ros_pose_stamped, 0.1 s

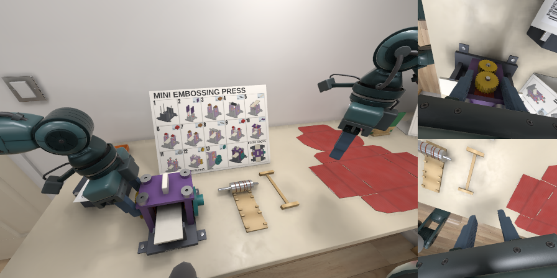R 360 -363 1074, 1 0 -100, 61 -79 1, 39. L 357 125 978, 2 -26 -96, 100 6 1, 52. Base. Head -8 35. Camera 117 -12 1306, 81 -11 -57, -14 -99 0
right_pose: {position: {x: 0.3601, y: -0.3631, z: 1.0743}, orientation: {x: 0.947, y: 0.322, z: 0.005, w: 0.001}}
right_gripper: {position: 0.0393}
left_pose: {position: {x: 0.3566, y: 0.1245, z: 0.9777}, orientation: {x: 0.680, y: 0.721, z: -0.088, w: 0.100}}
left_gripper: {position: 0.0521}
base: {forward: 0.0000, left: 0.0000, turn_left: 0.000}
head: {pan: -0.139, tilt: 0.609}

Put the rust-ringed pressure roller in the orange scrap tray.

right_pose: {position: {x: 0.3602, y: -0.3629, z: 1.0743}, orientation: {x: 0.947, y: 0.322, z: 0.005, w: 0.001}}
left_pose: {position: {x: 0.3564, y: 0.1306, z: 0.9937}, orientation: {x: 0.680, y: 0.721, z: -0.088, w: 0.100}}
base: {forward: 0.0001, left: -0.0001, turn_left: 0.000}
